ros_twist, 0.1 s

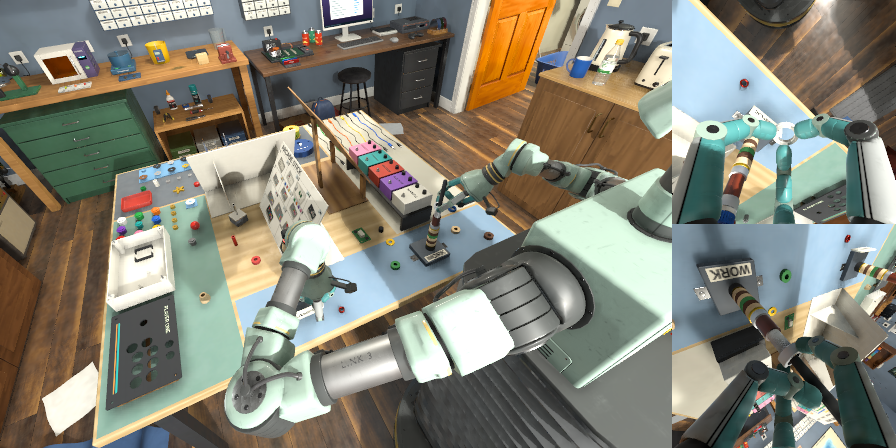R 455 -61 214, 37 54 -76, 43 62 66, 33, tips 0 28 102, 21 11 148, -19 10 147. L 345 401 160, 0 0 -100, -97 26 0, 23, tips 0 21 132, 16 -9 133, -17 -10 132. Base. Camera -75 504 857, 66 -27 -70, -42 -91 -5

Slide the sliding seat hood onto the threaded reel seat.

right_twist: {linear: {x: -0.008, y: 0.001, z: -0.014}, angular: {x: 0.00, y: 0.00, z: 0.00}}
right_gripper: {position: 0.018}
right_thumb: {thumb_x: 0.000, thumb_y: 0.000, thumb_z: 0.000}
right_index: {index_x: 0.000, index_y: 0.000, index_z: 0.000}
right_middle: {middle_x: 0.000, middle_y: 0.000, middle_z: 0.000}
left_twist: {linear: {x: 0.000, y: 0.000, z: 0.000}, angular: {x: 0.00, y: 0.00, z: 0.00}}
left_gripper: {position: 0.008}
left_thumb: {thumb_x: 0.000, thumb_y: 0.000, thumb_z: 0.000}
left_index: {index_x: 0.000, index_y: 0.000, index_z: 0.000}
left_middle: {middle_x: 0.000, middle_y: 0.000, middle_z: 0.000}
cmd_vel: {linear: {x: 0.000, y: 0.000}, angular: {z: 0.00}}
